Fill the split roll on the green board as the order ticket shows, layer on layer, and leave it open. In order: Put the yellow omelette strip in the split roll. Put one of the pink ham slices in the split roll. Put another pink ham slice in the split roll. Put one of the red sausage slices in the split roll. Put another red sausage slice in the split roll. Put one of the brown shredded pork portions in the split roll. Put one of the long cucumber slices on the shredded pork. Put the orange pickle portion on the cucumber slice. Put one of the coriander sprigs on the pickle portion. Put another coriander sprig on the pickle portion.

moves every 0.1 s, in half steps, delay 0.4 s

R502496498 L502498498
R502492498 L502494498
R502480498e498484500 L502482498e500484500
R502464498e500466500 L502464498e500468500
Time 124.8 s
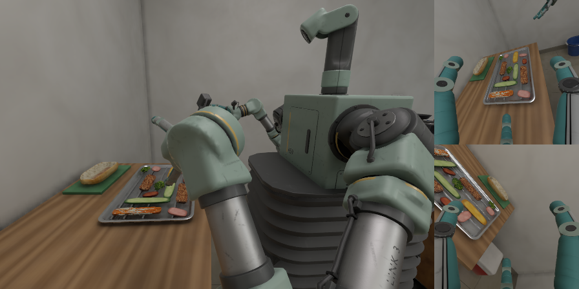C514 R492535510407530478470471591142t500418647i571541647m429541647e592571517 L477532366469527591593488535142t500582647i571459647m429459647e524570279

R502446498e498450502 L502446498e498450500
R502436498e497440506 L502436498e494442499
R502436498e495440506 L502436498e494440499
R502442498e498444502 L502442498e498446500
R502446498e500448500 L502446498e500448500
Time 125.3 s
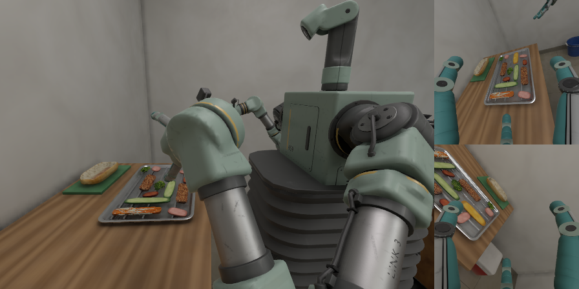C514 R492532510407530478470472591142t500418647i571541647m429541647e592569517 L477528366469527591593488535142t500582647i571459647m429459647e524568279

R504448498e500450500 L504448498e500450500
R504448498e500452500 L504450498e500452500
R502450498e498452500 L502450498e500454502
R502454498e500454496 L502454498e504456502
R502464498e503462492 L502464498e508464503
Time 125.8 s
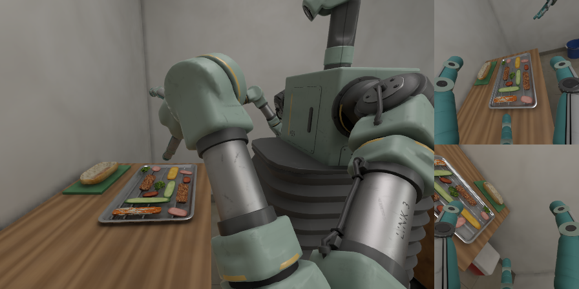C514 R492519510407530478470472591142t500418647i571541647m429541647e592556518 L477515366469527591593488535142t500582647i571459647m429459647e523555279

Le508480501
hold
hold
hold
hold
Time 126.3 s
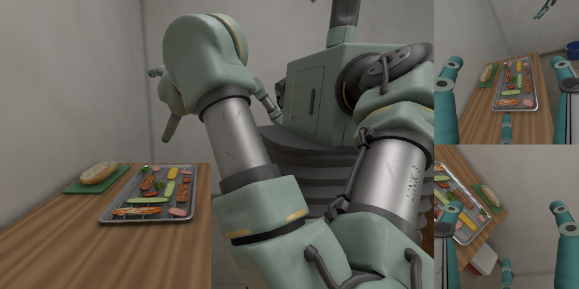C514 R492510510407530478470472591142t500418647i571541647m429541647e592546518 L477506366469527591593488535142t500582647i571459647m429459647e523545279

hold
B500500501
B499499505
B499497512
B498494521
B497492530
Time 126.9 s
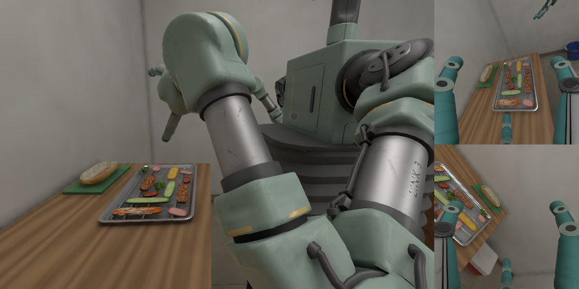C514 R492510510407530478470472591142t500418647i571541647m429541647e592545517 L477506366469527591593488535142t500582647i571459647m429459647e524544279

B496490537
B496489544
B496487551
B495485558
B494483564
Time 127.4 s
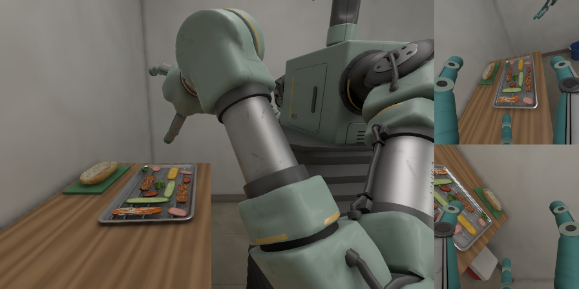C514 R486509507408530473465471589142t500418647i571541647m429541647e586545520 L480506362464527589591488540142t500582647i571459647m429459647e531544278

B494482569
B494481574
B494479578
B493478581
B493478583
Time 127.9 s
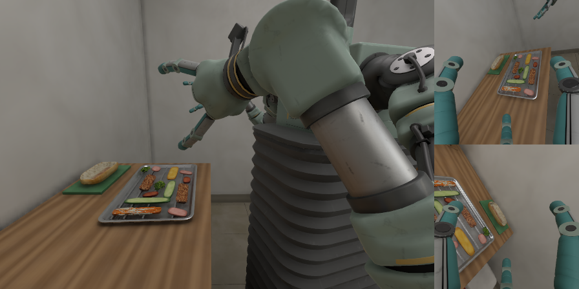C514 R467510494415530456448472580142t500418647i571541647m429541647e562545526 L489506350448527581581488557142t500582647i571459647m429459647e556544278

B493478585
B493478586
L502498500 B493478586
B493478585
B493478583
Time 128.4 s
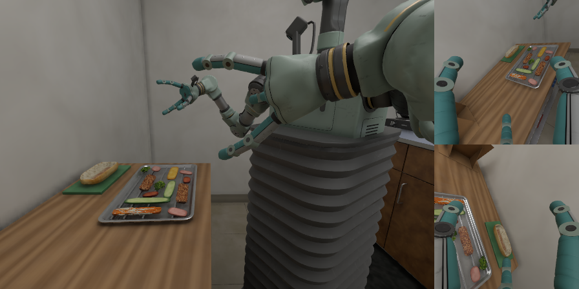C514 R445510469431530434427472562142t500418647i571541647m429541647e527545526 L506506337427527562562488578142t500582647i571459647m429459647e591544287

B493478581
B494479578
B494481574
B494482569
B494483564
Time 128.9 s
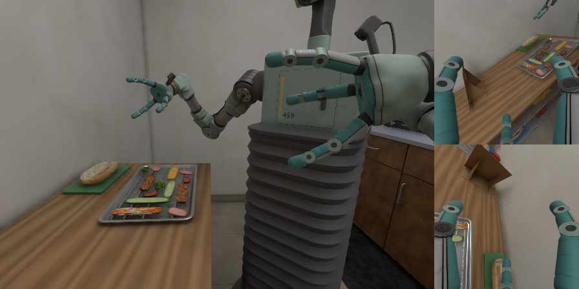C514 R430509435455530416411472537142t500418647i571541647m429541647e490545515 L528506329411527537535488593142t500582647i571459647m429459647e625544307

B495485558
B496487552
B496488545
B496490538
B497492530
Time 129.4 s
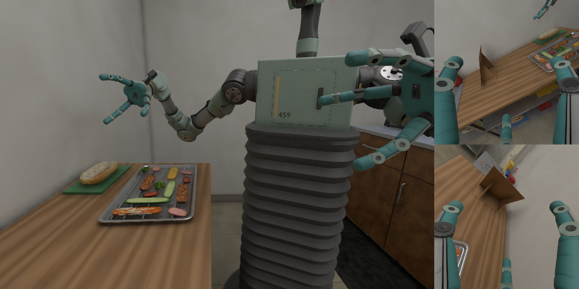C514 R425510404479530407405472512142t500418647i571541647m429541647e462545497 L548506328404527512509488599142t500582647i571459647m429459647e647544332

B498495522
B499497514
hold
hold
hold
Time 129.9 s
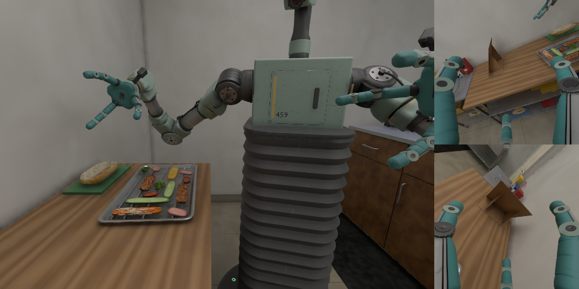C514 R426510385494530405404472497142t500418647i571541647m429541647e448545483 L560506330404527497493488599142t500582647i571459647m429459647e657544349

hold
hold
R499494474504504500500t500508500i493496500m507496500
R496490443510508499500t500512500i490494500m510494500
R492486407516510500500t500511500i490494500m510494500
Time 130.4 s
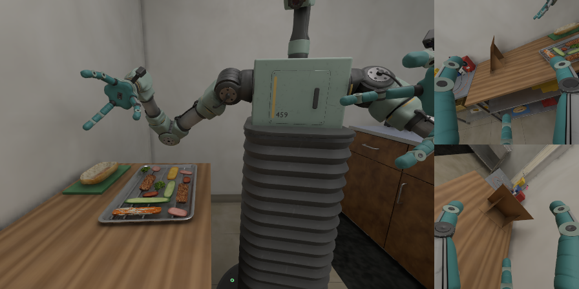C514 R427509382496530405404472495142t500418647i571541647m429541647e447545481 L562506330404527494491488599142t500582647i571459647m429459647e658544352

R490484386520514498500t500509499i491495499m509495499
R488484372520516498500t500506500i491495500m509495500
R488482368520518498500t500505500i491495500m509495500
R488482366523518496500t500505500i490494500m510494500
R486480366523518496500t500507500i490494500m510494500
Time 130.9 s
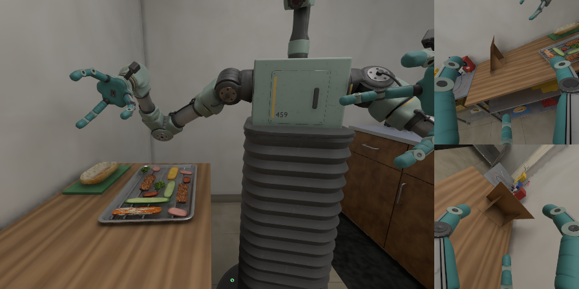C514 R426509372493536407404473497123t500430647i560535647m440535647e440539476 L562506330404527494491488599142t500582647i571459647m429459647e658544352

R486482366523518496500t500508500i490494500m510494500
R484482366523516494500t500508500i490494500m510494500
R484482366521516494500t500508500i490494500m510494500
R484482366521518492500t500508500i490494500m510494500e526330356
R486482366521518494500t500509500i495498500m505498500e543362342
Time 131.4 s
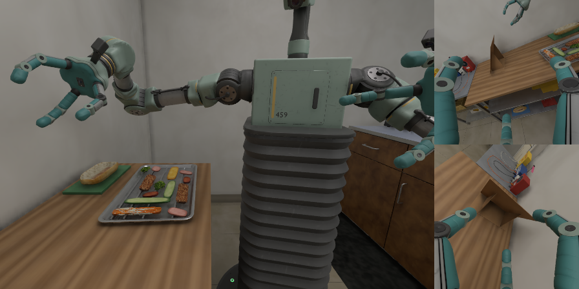C514 R422506342483552416403475505095t500440647i546527647m454527647e421509457 L562506330404527494491488599142t500582647i571459647m429459647e658544352

R489482364521518492500t500511500i495498500m505498500e556396333
R489482364521516492500t500512500e569420330
R488482368519516492500t500502500i495497499m505497499e577450329
R491482382517514492500t500502499i494496498m506496498
R494486405513512493500t500502500i499499500m501499500
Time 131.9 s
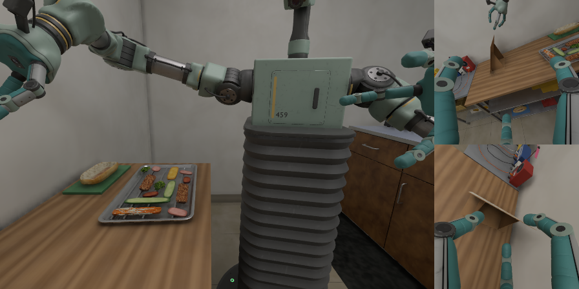C514 R417504314475566429403478513067t500453647i534520647m466520647e422470429 L562506330404527494491488599142t500582647i571459647m429459647e658544352

R498490441507506495500t500506499i498498499m502498499
Rt500502500i503502501m497502501
Rt500501500
hold
hold
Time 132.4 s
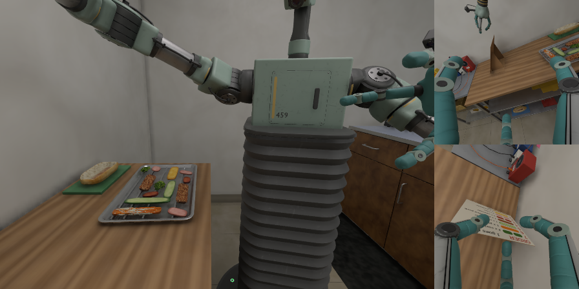C514 R414501288473576442404482521054t500461646i529517646m471517646e437459395 L562506330404527494491488599142t500582647i571459647m429459647e658544352

hold
hold
R504496502
R506494505
hold
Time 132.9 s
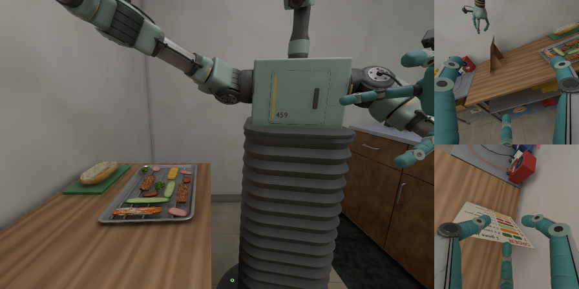C514 R414501286473577442404482521056t500463646i531518647m469518647e439459391 L562506330404527494491488599142t500582647i571459647m429459647e659544352

hold
hold
hold
R497506524502510500500t500504500i498498500m502498500
R493514548502520500500t500502500i496498499m503498499
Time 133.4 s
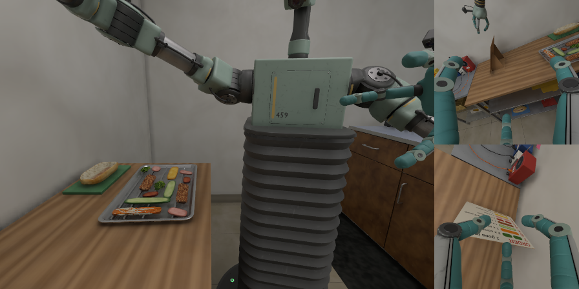C514 R414501286473577442404482521056t500463646i531518647m469518647e439459391 L562506330404527494491488599142t500582647i571459647m429459647e659544352

R486522577504532500500t500503500i495497499m505497499
R482528595504540498500t500501500i498499500m502499500e476488552
R479532604504544498500t500503499i497498499m503498499e476492552
R478536608504546498500t500501501i502501501m499501501e476496550
R478536608506548499500t500500501e483494546
R478536608506548497500i502501501e483498542
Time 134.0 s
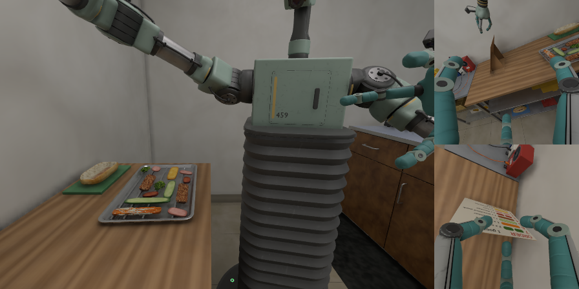C514 R413503292468577445406482530050t500466646i528516646m472516646e437457396 L562506330404527495491488599142t500582647i571459647m429459647e659544352

R478536608506548497500
R478536608506548497500
R480536610504548496500
R482536611504548496500
R488538613504548496500
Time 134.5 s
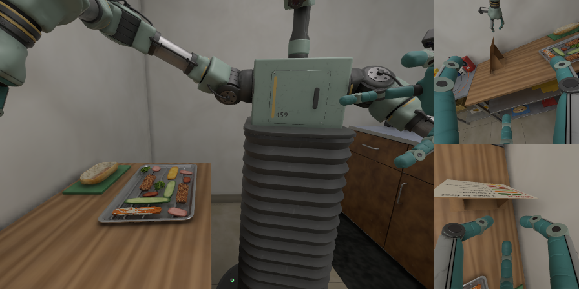C514 R407511316453580462422482559049t500467647i528516647m472516647e432455409 L562506330404527495491488599142t500582647i571459647m429459647e659544352

R491538616504546496500e484516540
R499540619504546496500e481522544
R503542621504546496500
R509542624505548494500
R513544624505548494500
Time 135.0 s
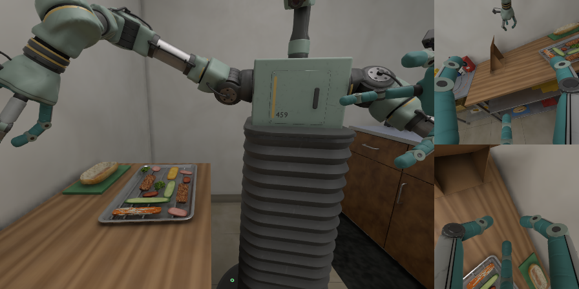C514 R403520340445582483447482583049t500467647i528516647m472517647e429456419 L562506330404527495491488599142t500582647i571459647m429459647e659544352

R519544625503548494500
R523544625502546496500e483542561
R529544626502544496500
R531544626502544496500
R535544624503544494500
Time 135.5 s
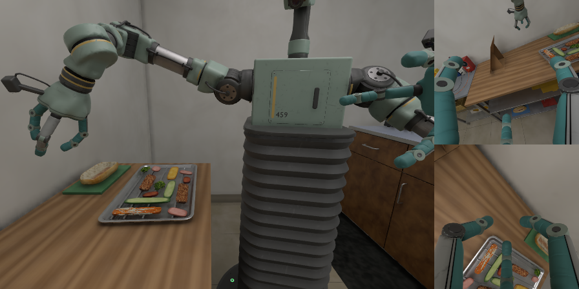C514 R403530367446584504478481596049t500467647i528516647m472517647e425461432 L562506330404527495491488599142t500582647i571459647m429459647e658544352

R539544625501542494500
R543544623500540496500
R545542624500540496500
R547544624502540496500
R549544622501540494500
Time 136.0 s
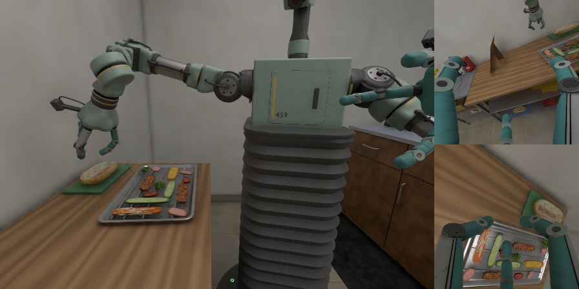C514 R410541394454586522510480597049t500467647i528516647m472517647e422470447 L562506330404527495491488599142t500582647i571459647m429459647e658544352

R551544620501538494500
R553544620498538496500
R553544620498538496500
R553546620498538496500
R551546618498538496500e528492557
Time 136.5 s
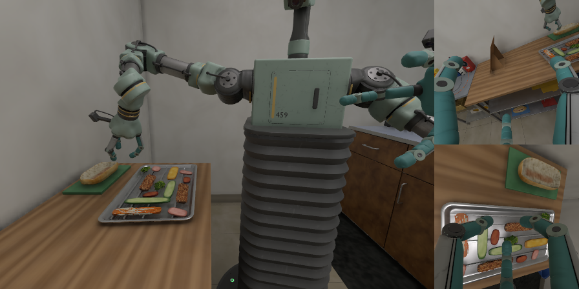C514 R420551420465587534538479590049t500467647i528516647m472517647e426467461 L562506330404527495491488599142t500582647i571459647m429459647e658544352

R550548618498538496500e528496555
R540540597498530496500e523498547
R524522559500518496500
R511506525
hold
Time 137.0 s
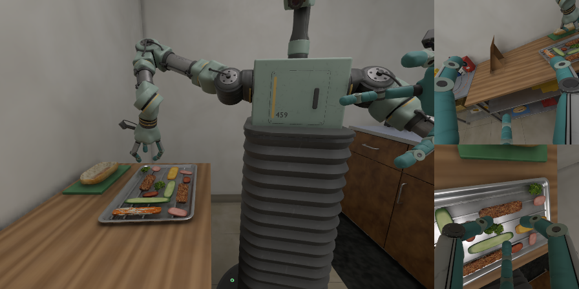C514 R431561446478588541561479577049t500467647i528516647m472517647e432463474 L562506330404527495491488599142t500582647i571459647m429459647e658544352

R502498500
hold
hold
R510506521498506500500
R518514542498512500500
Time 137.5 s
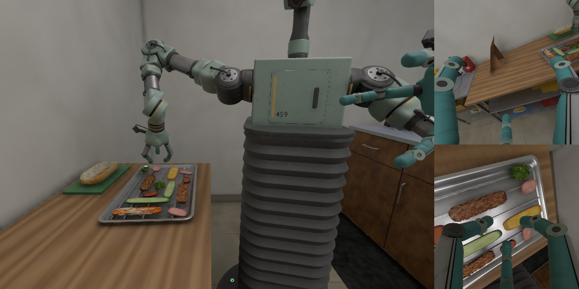C514 R437567459486589543570478568049t500467647i528516647m472517647e435463480 L562506330404527494491488599142t500582647i571459647m429459647e658544352

R527524567498520500500
R532530580498524500500
R533534584498524500500
R532538580496522500500e525512543
R524542561498518500500
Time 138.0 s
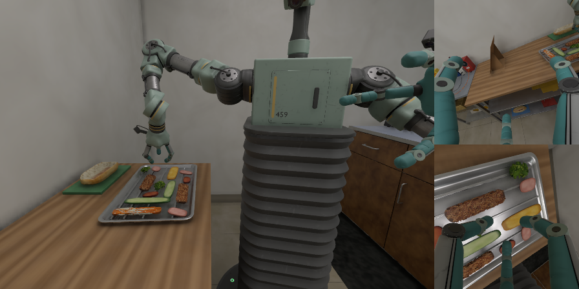C514 R438568461488589543572478566049t500467647i528516647m472517647e436462481 L562506330404527495491488599142t500582647i571459647m429459647e658544352

R516544538498512500500
R506532517
hold
R502502502
hold
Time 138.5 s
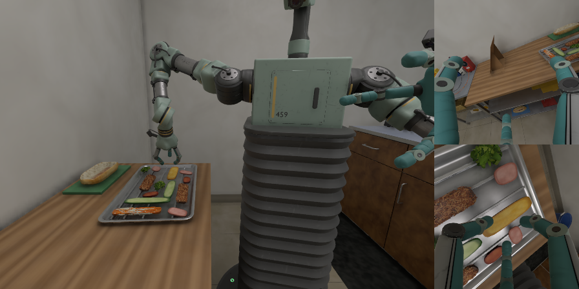C514 R444576478495590543582479553049t500467647i528516647m472517647e441464490 L562506330404527495491488599142t500582647i571459647m429459647e658544352

hold
R504508519t500498500i502501500m498501500
R502518534
R503526545500500498500
R503526547
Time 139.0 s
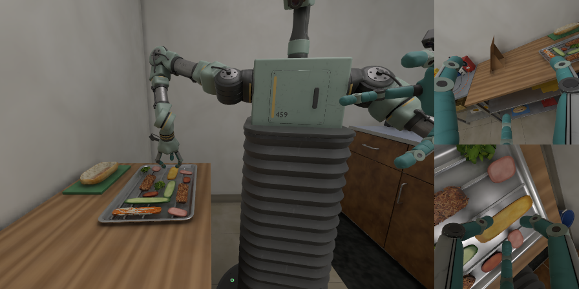C514 R445580480496590543583479551049t500467647i528516647m472517647e440467490 L562506330404527495491488599142t500582647i571459647m429459647e658544352

R503526543
R504526539
R504522535
R505520531
R502516522
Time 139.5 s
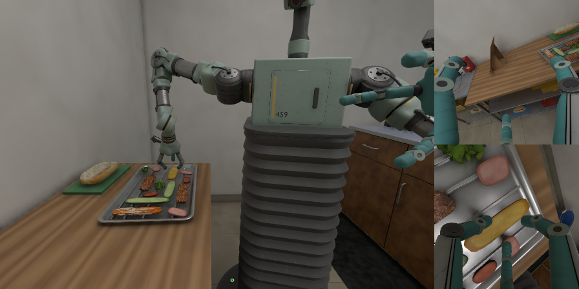C514 R446584486497590543583478551053t500465647i530517647m470518647e441469492 L562506330404527495491488599142t500582647i571459647m429459647e658544352

R501514512
hold
Rt500500499
Rt500501500i492496500m507495500
Ri489494500m510494500
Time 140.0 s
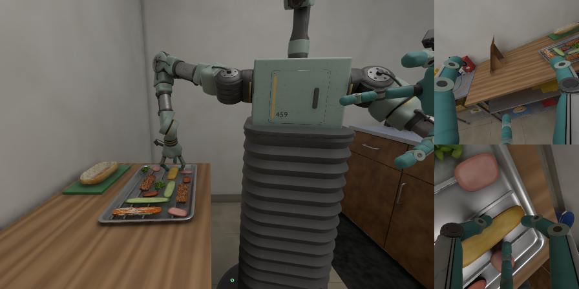C514 R446590493497590543583478551053t500465647i530517647m470517647e442472494 L562506330404527494491488599142t500582647i571459647m429459647e658544352

Rt500499500i489494500m510494500
Rt500501500i497498499m502499499
Rt500504499i499499498m501498498
hold
R502498502t500506499i499499499m502497499
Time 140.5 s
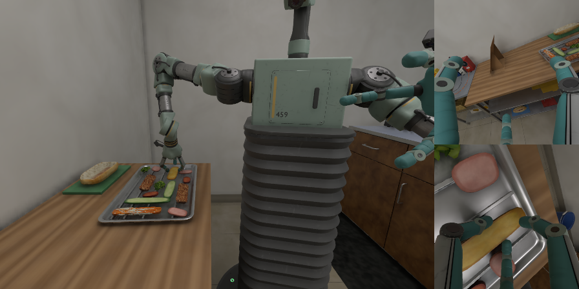C514 R446591493497590543583478551044t500466646i525515647m476514647e441472494 L562506330404527494491488599142t500582647i571459647m429459647e658544352

R502488502
R502474502
R502458500t500502500
R502446500t500502500i499499500m502498499
R504438500
R502448502
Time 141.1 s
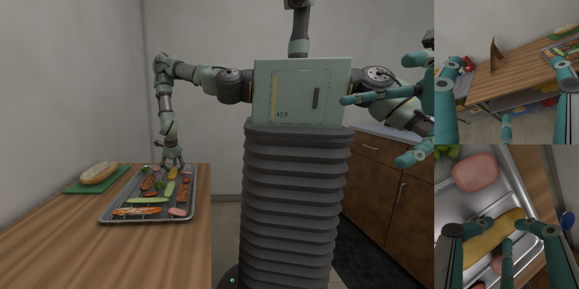C514 R446590493497590543583478551036t500470646i520511645m479514646e442472494 L562506330404527495491488599142t500582647i571459647m429459647e658544352

R502466502
hold
hold
hold
hold
